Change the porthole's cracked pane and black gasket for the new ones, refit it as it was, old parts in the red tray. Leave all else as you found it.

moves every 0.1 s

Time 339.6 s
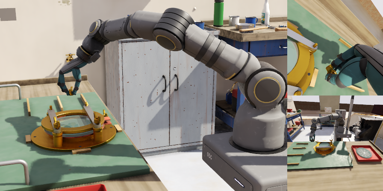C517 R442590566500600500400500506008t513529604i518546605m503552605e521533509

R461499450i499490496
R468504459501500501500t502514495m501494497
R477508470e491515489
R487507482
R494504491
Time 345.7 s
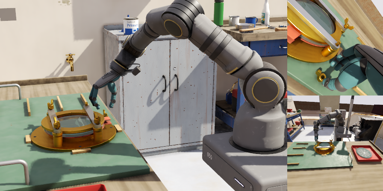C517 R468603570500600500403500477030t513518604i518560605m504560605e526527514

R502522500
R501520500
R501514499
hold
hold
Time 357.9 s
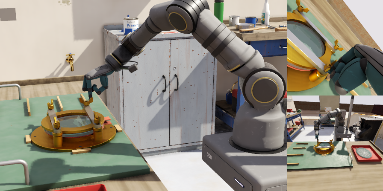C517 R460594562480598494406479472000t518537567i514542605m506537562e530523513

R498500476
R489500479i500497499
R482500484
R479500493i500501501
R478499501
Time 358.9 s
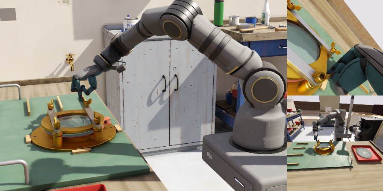C517 R451594563480598494406479471000t518537568i515538604m506537562e526527514

R519499515i499503501
R523499507i499503501
R525499499
R522499490
R517499483
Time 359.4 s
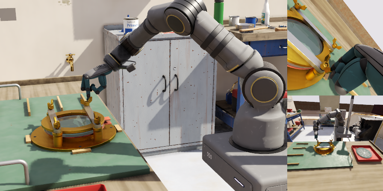C517 R458594565480598494406479472000t518537567i514545606m506537562e528524514

R509500477e505491485
R501500476i500497499
R492500477i500496499
R485500481i500496499
R480500490i500498499
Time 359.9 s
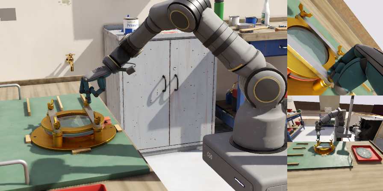C517 R457594556480598494406479472000t518537567i515538604m506537562e530522509

R478500498i500501500
R480500507i500502501
R484499514
R492499520
R501499523i499505502
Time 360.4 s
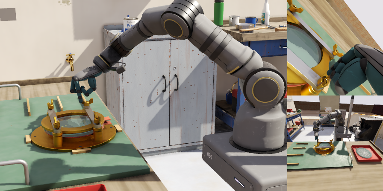C517 R450594560480598494406479471000t518537567i515537604m506537562e526527512

R510499521
R517499517i498504501
R522500509
R524500502
R523500492
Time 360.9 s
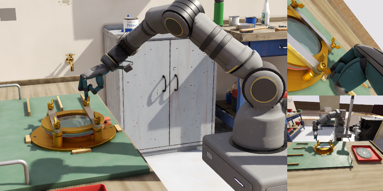C517 R456594565480598494406479472000t518537567i514543605m506537562e527526515

R519499485
R512499479i500499500e506490485
R504499476i500498500
R495500477i500498499
R487500480
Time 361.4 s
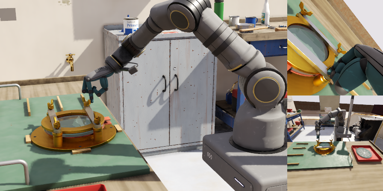C517 R459594558480598494406479472000t518537567i515538604m506537562e530522510

R481499487i499501500
R478499495i499501501
R479499504
R482500512
R489500518i498507503
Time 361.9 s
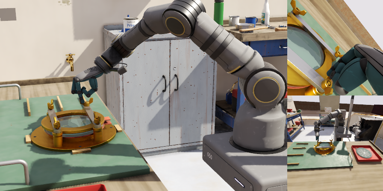C517 R451595558480598494406479472000t518537568i515535603m506537562e527525511

R498500522i498508503
R508499521
R515499517i499504501
R517499510
R516499505i499500500
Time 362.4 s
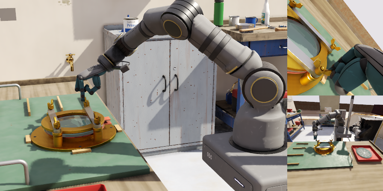C517 R454595565480598494406479472000t518537567i514544606m506537562e526527515

R514499502
R513500499i500498499
Ri500497499
hold
R504499499i501494498
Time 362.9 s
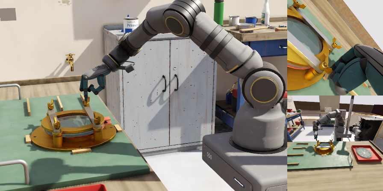C517 R457595565480598494406479472000t518537567i513548607m506537562e528525515

Ri501493498
Ri501491498
hold
Ri501491497
hold
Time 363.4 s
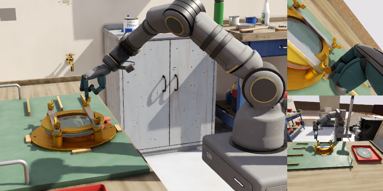C517 R457595565480598494406479472000t518537567i514545606m506537562e528525515

Ri501491497
Ri501491497
R502494498i502490497
R501480498
R498471491
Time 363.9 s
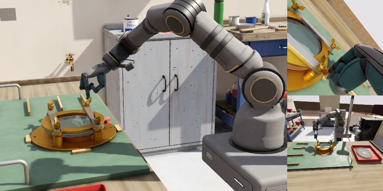C517 R457592565480598494406479472000t518537567i515540605m506537562e528525515

R491471473i501490496e506489482
R484480455i500497499e506488473
R480490443i500501500e506489468
R479495438i499503501
R479497436i499504501
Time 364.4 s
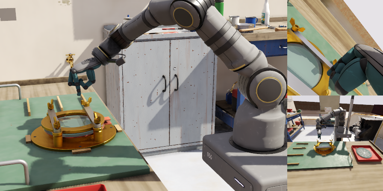C517 R450586547480598494406479472000t518536568i515537603m506537562e531520505

R478499435i499504502
R478500434
R479499435i500501500
R480499437i500501500
R482500444
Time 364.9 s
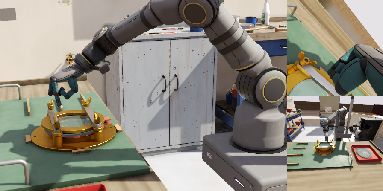C517 R441586522480598494406479472000t518537567i515540604m506537562e535517495

R486504454
R490507467
hold
hold
hold
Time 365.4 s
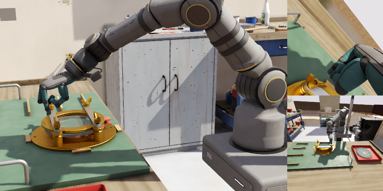C517 R437588512480598494406479472000t518537567i515540604m506537562e535518490

hold
hold
R502506499
R502512499
R502517500e491508498
R502517501
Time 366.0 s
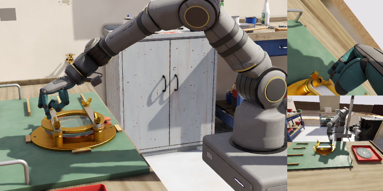C517 R437591512480598494406479472000t518537567i515540604m506537562e534518490

R504512506
R507506512
R512502515
R517500513
R521500506i499503501
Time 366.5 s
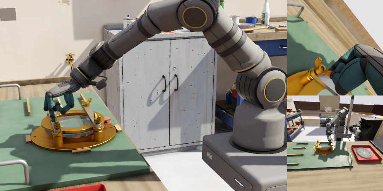C517 R440594516480598494406479472000t518537567i514543605m506537562e533519491

R523500498i500497499
R520500489
R516500482i501493498
R508499477i501493498
R500499476i501494498
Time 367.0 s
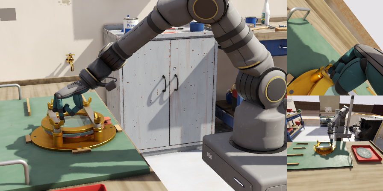C517 R446594512480598494406479472000t518537567i514540604m506537562e539514491

R491500477
R484500483500499500500
R480500491
R479500499
R481500508i499503501
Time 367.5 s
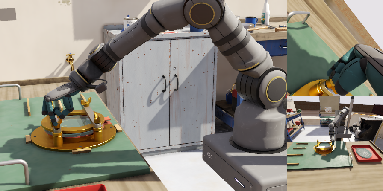C517 R440594507480598494407479471000t518537567i515535602m506537562e536517489

R485500516i499504502
R493499521i499505502
R501499523i499505502
R510499521
R518499517e504496503
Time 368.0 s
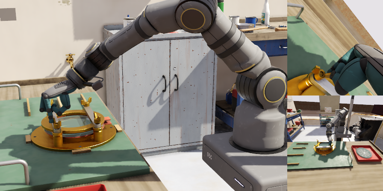C517 R438594514480598494407479471000t518537567i515540604m506537562e532520492

R523499510i500503500
R525500502i500503500
R523499492
R519500484
R511500478
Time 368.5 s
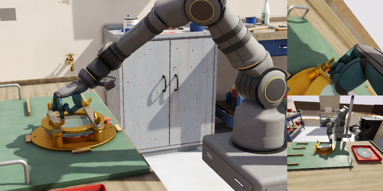C517 R446594514480598494407479471000t518537567i515541605m506537562e537516491

R503500476
R494499477i499502500
R487499481
R481499488i499503501
R478499496
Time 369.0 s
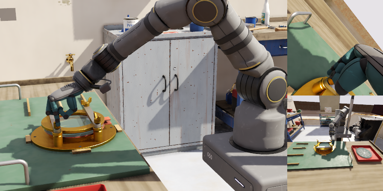C517 R442594507480598494407479471000t518537568i515537604m506537562e538516489

R480500506i499503501
R483500513i499504501
R490500520i499504501
R498499522
R507499522
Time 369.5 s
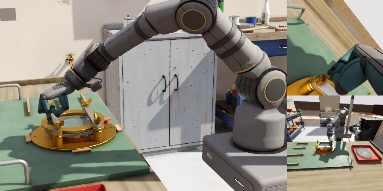C517 R437594512480598494407479471000t518537568i515539604m506537562e532520491

R515499519i499505501
R521499512i499505501
R524500505i499505501
R524500495
R521500487
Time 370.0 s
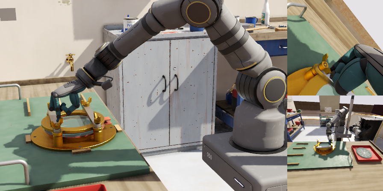C517 R444594516480598494407479471000t518537567i514544606m506537562e536517493

R514500480i500501500
R507500476i500499500e507497491
R497499476
R490500478i500499500
R483499485i500499500
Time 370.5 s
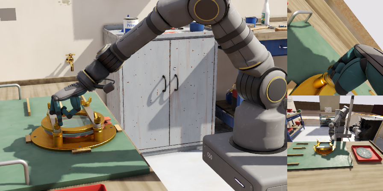C517 R444595508480598494407479471000t518537567i514540605m506537562e539515490

R479500493
R479500502
R481500510
R488499517
R495499521
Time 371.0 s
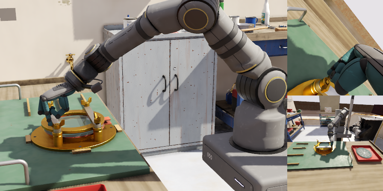C517 R437595510480598494407479471000t518537567i515538604m506537562e533520490

R505499521i499504501
R513499518i499504501
R517499513i499502501
R516499509i500499500
R514500505
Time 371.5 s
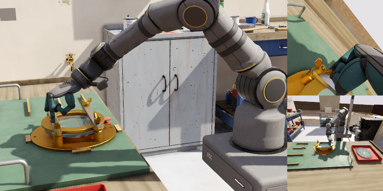C517 R441594515480598494407479471000t518537567i513547606m506537562e534519492

R513500502i500496499
Ri501494498
Ri501493498
Ri501491497
Ri502489497
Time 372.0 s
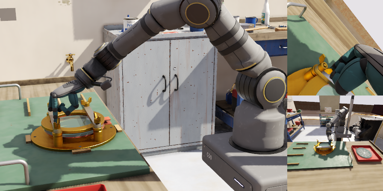C517 R443595516480598494407479471000t518537567i513548607m506537562e535517492

Ri502488496
Ri502487496
hold
Ri502487496
hold
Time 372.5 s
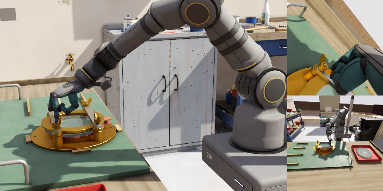C517 R443595516480598494407479471000t518537567i514545606m506537562e535517492

Ri502487495
R504495500
R503482501i502488496
R499473507i502486495
R492471521
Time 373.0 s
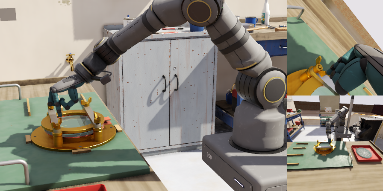C517 R442590517480598494407479471000t518537568i517535603m506537562e536516493

R484479537i500496498
R478489549i497501500e469525519
R475496555i497505502
R475498557
R476499557i499505502
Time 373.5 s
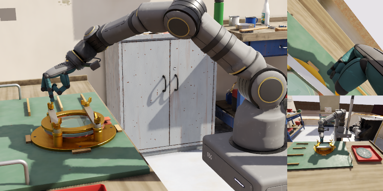C517 R433586537481598494407480471000t518537568i515538604m506537562e527525500

R477499555
R480501548
R484505538
R489507526
R495506514
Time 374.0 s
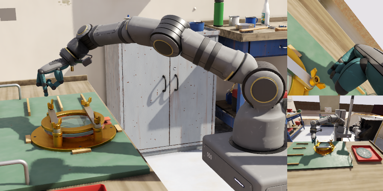C517 R426587554481598494407480471000t518537567i515540605m506537562e519539516

hold
hold
R501499500
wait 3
R502505500
R502511500
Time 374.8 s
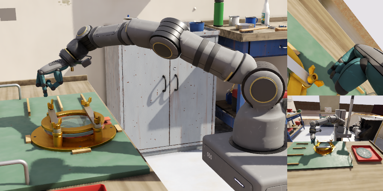C517 R425588555480598494407479471000t518537567i515540605m506537562e519540518

R502516500501501500500
R503517500
R507512503
R513507506500500500500
R518502506e502494497
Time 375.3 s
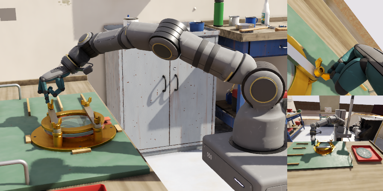C517 R426594556480598495406479472000t518537567i515540605m506537562e518541518

R522500502
R522499494
R520499487i500497499
R513499480i500496499
R505499477i501496499
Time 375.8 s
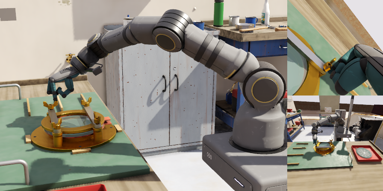C517 R433594554480598494406479472000t518537567i514542605m506537562e521534513

R495499476i501496499
R488500480
R482499487
R479499495
R479499504
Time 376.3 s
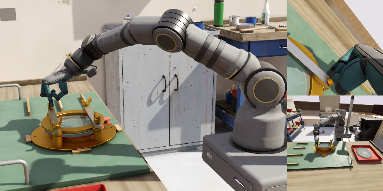C517 R429594548480598494406480471000t518537567i515536603m506537562e520535510

R482499512
R489500518i499503501
R497500522i499504501
R506500522i498505502
R514500520i498505502
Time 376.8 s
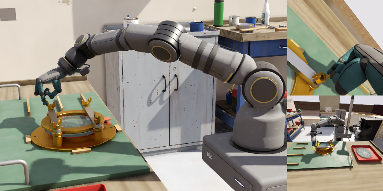C517 R424594554480598494406480471000t518537567i515539604m506537562e518542517

R521499513i499504501
R524499506i499500500
R524499496e505482486
R522499488i500498499
R515499481i500497499
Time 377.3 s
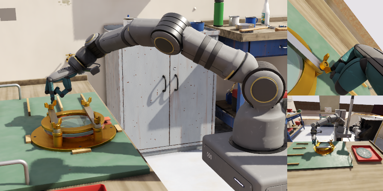C517 R432594556480598494406479472000t518537567i514545606m506537562e520536515

R508499477i500495499
R499499476i500495499
R491499477i501494498
R484499483
R479500491
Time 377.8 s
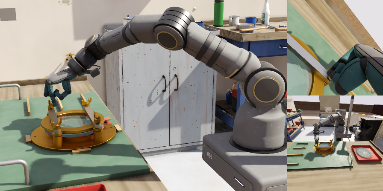C517 R431594548480598494406479472000t518537567i515536603m506537562e520533510

R479500501i499503501
R481500509
R487500516i499505502
R494500520i498506502
R503499522
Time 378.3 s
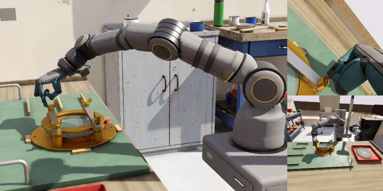C517 R424594551481598494406480471000t518537567i515538603m506537562e517541515

R511499521i499504502
R518499516i499504501
R523499509i499504501
R524499500i499501500
R523500491i500497499
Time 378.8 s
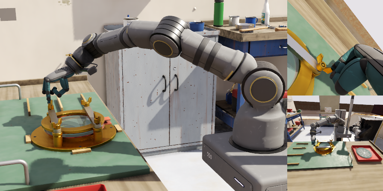C517 R430594557480598494406479472000t518537567i513548606m506537562e519538517

R517500483i500494499e505484482
R511500477
R502499475i501494498
R494499476
R486499481
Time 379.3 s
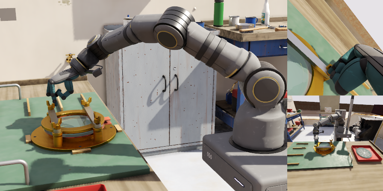C517 R433594550480598494406479472000t518537567i515540604m506537562e521533510

R480499488
R478500497i500498499
R479500506i499500500
R485500514i499500500
R491500519i499500500
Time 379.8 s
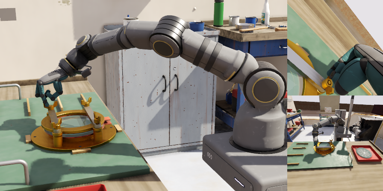C517 R425594549481598494406480471000t518537567i515535602m506537562e518539513

R500500522i500499500
R508500522i500499500
R517499517i500498499
R522499510
R522499503i501496498
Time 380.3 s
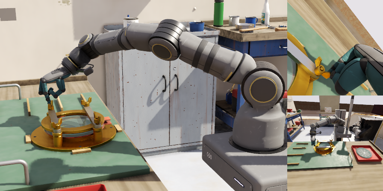C517 R426595556480598494406479472000t518537567i515537603m506537562e518541518

R519499498
R515499495
R512499494i501495498
Ri501494497
Ri501494497
